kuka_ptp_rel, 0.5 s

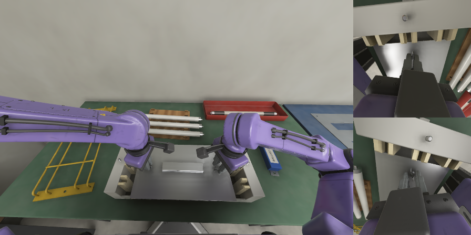R joints 76 54 122 142 -24 -141 -151, 304 -153 63, 0 0 -100, -92 -39 0, 20. L joints 158 31 47 136 -25 -70 162, 311 107 60, 0 0 -100, 96 -28 0, 8. Torso joints 626. Base. Head 0 46. Camera 132 0 489, 70 0 -72, 0 -100 0

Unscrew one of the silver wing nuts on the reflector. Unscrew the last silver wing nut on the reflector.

R: PTP_REL {A1 2.79, A2 0.74, A3 -2.39, A4 -0.20, A5 -1.12, A6 2.75, A7 8.14}
R: GRIP(42.6)
L: PTP_REL {A1 -2.49, A2 2.13, A3 2.21, A4 0.00, A5 -1.60, A6 -2.49, A7 -7.40}
L: GRIP(42.6)
SET_torso({t1 -1.0})
